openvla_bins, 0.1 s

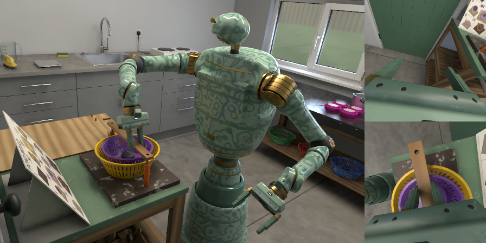R -176 92 1061, 10 98 16, -79 17 -59, 29. L 219 321 935, -80 55 -23, -54 -50 68, 110. Base. Camera 677, 9 -91 -40

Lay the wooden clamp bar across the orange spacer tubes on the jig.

128 129 129 128 129 128 40 128 128 128 128 128 128 255 128 128 128
